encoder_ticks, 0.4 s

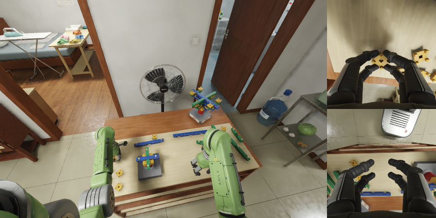R joints -7 -51 88 73 123 145 24, 377 -163 1018, -1 0 -100, -25 97 0, 31, tips 18 -23 146, 18 24 147, -18 24 147, -18 -24 147. L joints 20 -8 49 51 35 -110 38, 475 340 859, 0 1 -100, -93 -38 0, 8, tips 19 10 146, 18 -13 146, -18 -13 146, -18 12 146. Torso joints 827. Base. Head 5 45. Camera 114 7 1677, 71 6 -70, 8 -100 0
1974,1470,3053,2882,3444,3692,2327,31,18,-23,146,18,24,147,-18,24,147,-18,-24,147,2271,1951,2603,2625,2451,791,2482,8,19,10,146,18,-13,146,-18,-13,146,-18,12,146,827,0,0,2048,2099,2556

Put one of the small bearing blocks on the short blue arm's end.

1974,1470,3053,2882,3444,3692,2326,31,18,-24,146,18,24,147,-18,24,147,-18,-24,147,2227,1869,2715,2660,2500,697,2633,0,19,3,144,18,-5,143,-18,-4,143,-18,4,143,827,0,0,2048,2099,2556
